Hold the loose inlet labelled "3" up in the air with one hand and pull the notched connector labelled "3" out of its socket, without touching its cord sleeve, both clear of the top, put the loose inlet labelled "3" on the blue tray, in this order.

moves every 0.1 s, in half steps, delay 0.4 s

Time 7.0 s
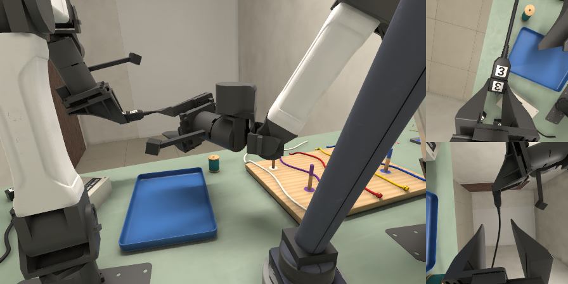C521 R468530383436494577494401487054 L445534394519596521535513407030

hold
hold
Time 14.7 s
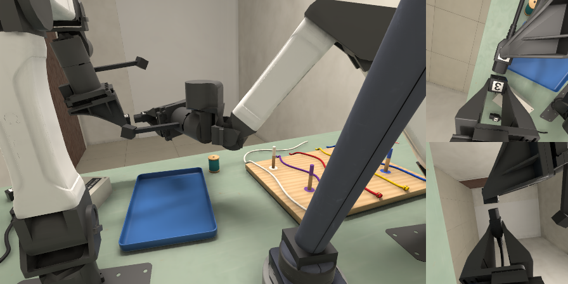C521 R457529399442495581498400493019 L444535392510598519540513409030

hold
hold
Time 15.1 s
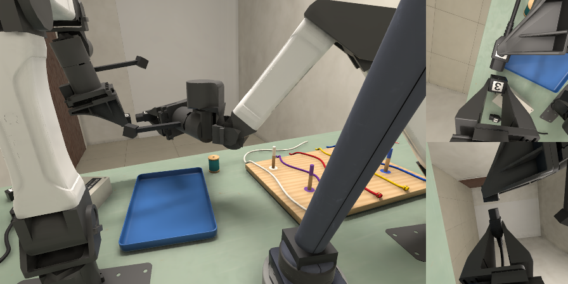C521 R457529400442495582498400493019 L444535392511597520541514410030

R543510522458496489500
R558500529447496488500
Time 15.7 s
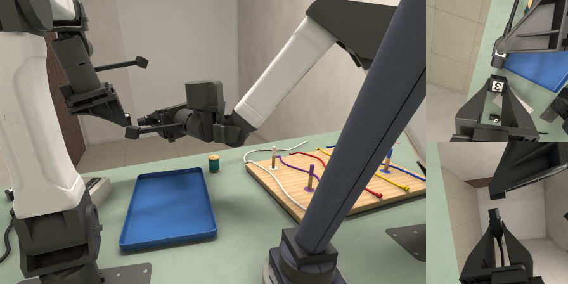C521 R458533401441503581494400500019 L444535392511597520540514409030

R562508514432496484500
R565510514432496484500
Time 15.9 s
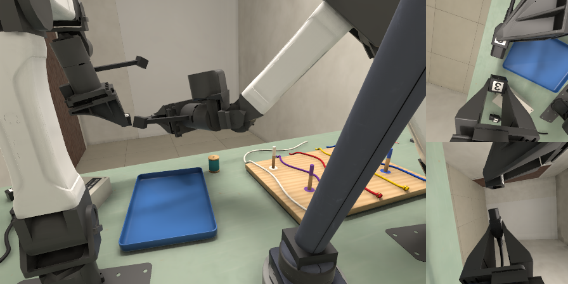C521 R462531404442513580492401511019 L444535392511597520540514409030

R561518518435498484500
R556524525438500483500
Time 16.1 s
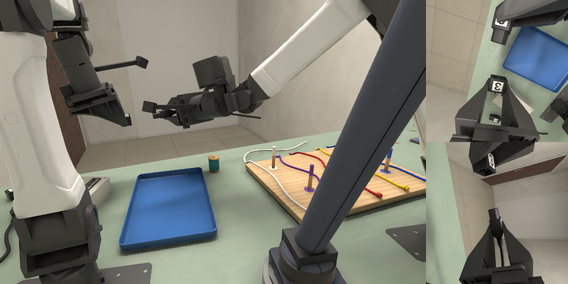C521 R467531406442525578490403523019 L444535392511597520540514409030

R556522525438500483500
R558524523438500483500 L508498506
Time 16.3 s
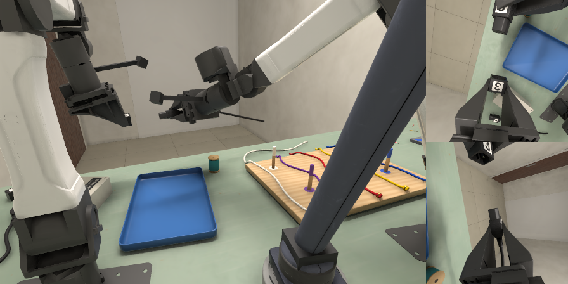C521 R470532409443538573485408536019 L444535392511597520540514409030

R558536519434498481500 L523506500508502496500
R559556512430496477500 L544516488512500494500
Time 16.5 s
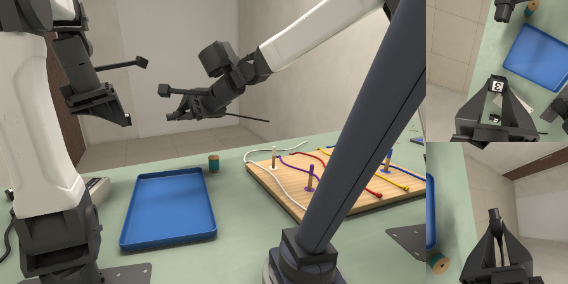C521 R474535411445550567481415549019 L444535392511597520540514409030

R559572504428494473500 L570538460512502491500
R558578496428492473500 L590550433507504490500
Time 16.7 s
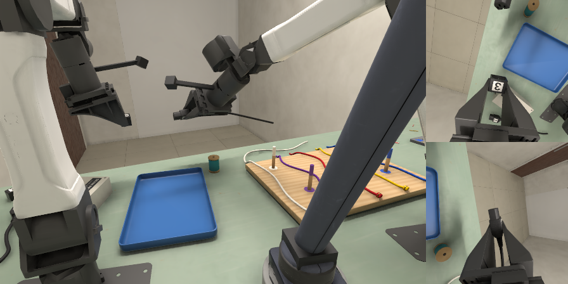C521 R478534414447559561479421558019 L444535392511597520540514409030

R554586488428492473500 L600556423508506489500
R549596482428492473500 L601560425510508490500
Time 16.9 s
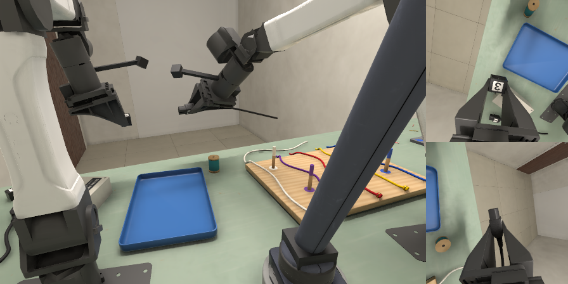C521 R482532417448566555479428566019 L444535392511597520540514409030

R539618474429492474500 L596572439514512491500
R530638470429494474500 L586584452516516492500
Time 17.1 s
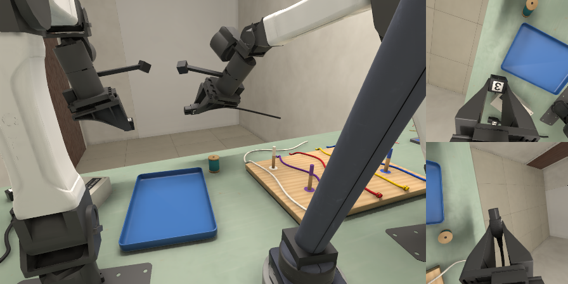C521 R485535420451574545476438575019 L447538390512597520539513409030

R521646468435494476500 L559606464508512493500
R513642470442494481500 L532620474499506494500
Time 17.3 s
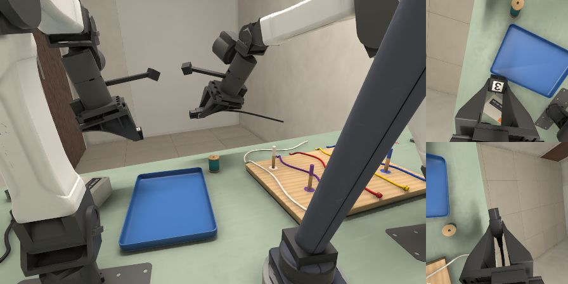C521 R488539422454582534473450582019 L455542383515597519537513408030

R508624476457496488500 L512614484495502496500
R506602482470496493500 L504598491492500497500
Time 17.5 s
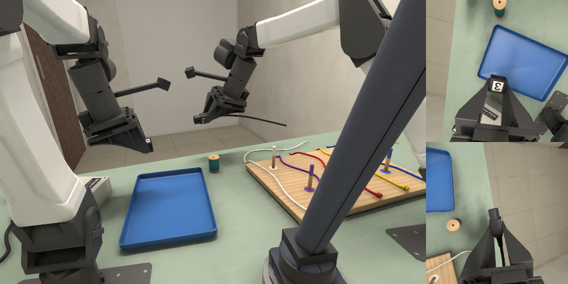C521 R491545423458588522470463588019 L462548376517597519534512407030

R508576486481498496500 L505574494495500496500
R507554490487498498500 L505552496497500498500
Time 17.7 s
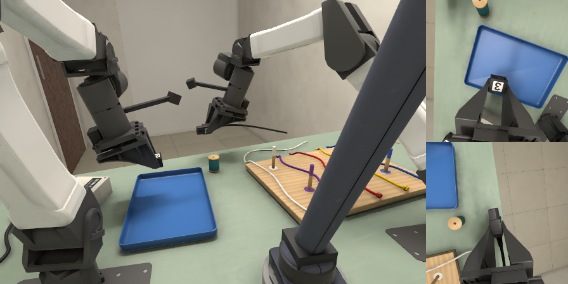C521 R492555422463593509468478592019 L467555370519597518529512405030

L506532499
R505532496
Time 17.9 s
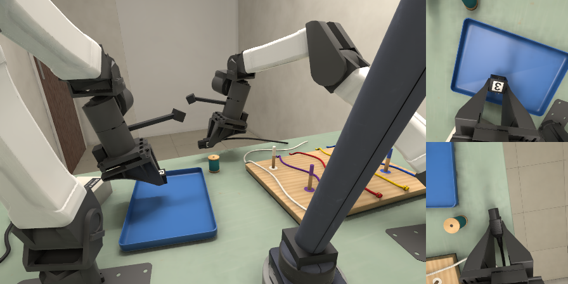C521 R492565420468595498466491594019 L468564367519597515528509404030

hold
hold
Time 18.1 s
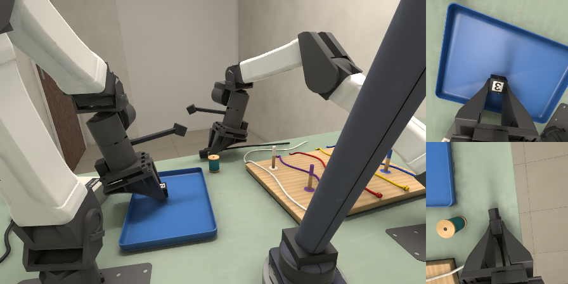C521 R493571419470595493466496594019 L468571366519597511528505404030

R504524498494498501526 L500516497499500502526
R500516500497498500500 L502512501500500500500
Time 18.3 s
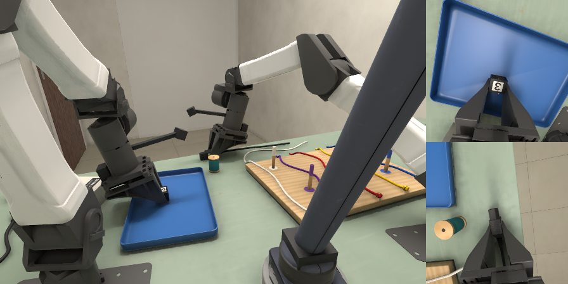C521 R493572418470595492466497594019 L469572366521597512528506404030

R499506502 L504506505503500500500
R500494500 L505500496497502498500
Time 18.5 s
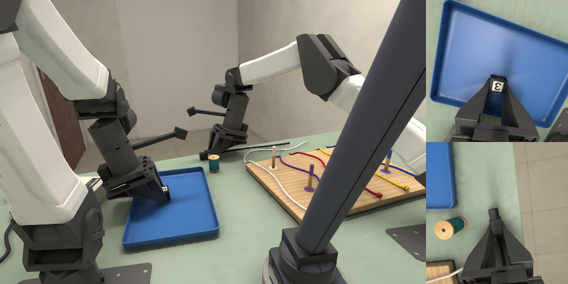C521 R493572418470595492466498594019 L469572366521597512528506404030

R508470489494498495500 L506482479488504499500
R521448478489498492500 L506458462483506500500
